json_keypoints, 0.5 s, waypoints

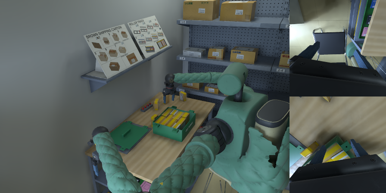R 760 -291 165, 7 2 -100, -24 -97 -3, 79. L 474 606 223, 0 0 -100, 0 -100 0, 110. Base. Camera -370 1120 1103, 64 -63 -44, -72 -69 -5
{"right": {"points": [752.1, -293.0, 284.2, 772.2, -243.1, 166.1, 748.0, -339.2, 163.0]}, "left": {"points": [473.9, 605.8, 342.7, 473.6, 540.7, 222.8, 473.6, 670.7, 222.6]}, "base": [0.0, 0.0, 0.000]}

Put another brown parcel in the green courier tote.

{"right": {"points": [832.3, -327.3, 283.6, 829.4, -272.8, 163.9, 844.0, -379.5, 163.4]}, "left": {"points": [474.0, 605.6, 342.8, 473.8, 540.6, 222.9, 473.9, 670.6, 222.8]}}
